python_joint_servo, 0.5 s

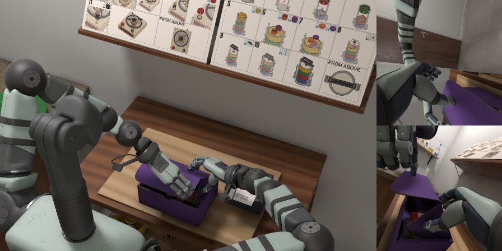R joints 102 54 60 106 2 -27 -77, 473 -67 153, -13 57 -81, 45 76 46, 59, tips 13 3 105, 17 75 106, 3 74 105, -10 68 102. L joints 144 14 32 123 -19 -13 -98, 381 -50 206, 32 -29 -90, 42 90 -14, 64, tips 13 -1 105, 17 -78 105, 3 -78 105, -11 -78 102. Torso joints 738. Base. Camera -394 -485 1286, 64 33 -69, 45 -89 -1
right.servo_j([1.780, 0.934, 1.047, 1.849, 0.039, -0.474, -1.349])
right.gripper.move(0.059)
right.move_thumb(0.013, 0.003, 0.105)
right.move_index(0.017, 0.075, 0.106)
right.move_middle(0.003, 0.074, 0.105)
right.move_ring(-0.010, 0.068, 0.102)
left.servo_j([2.519, 0.253, 0.562, 2.152, -0.340, -0.219, -1.718])
left.gripper.move(0.064)
left.move_thumb(0.013, -0.001, 0.105)
left.move_index(0.017, -0.078, 0.105)
left.move_middle(0.003, -0.078, 0.105)
left.move_ring(-0.011, -0.078, 0.102)
torso.move(0.738)
base.move(0.000, 0.000, 0.000)

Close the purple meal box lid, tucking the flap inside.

right.servo_j([1.782, 0.940, 1.044, 1.850, 0.040, -0.478, -1.353])
right.gripper.move(0.057)
right.move_thumb(0.013, 0.005, 0.105)
right.move_index(0.017, 0.073, 0.106)
right.move_middle(0.003, 0.073, 0.105)
right.move_ring(-0.010, 0.069, 0.102)
left.servo_j([2.391, 0.216, 0.524, 2.107, -0.364, -0.171, -1.812])
left.gripper.move(0.065)
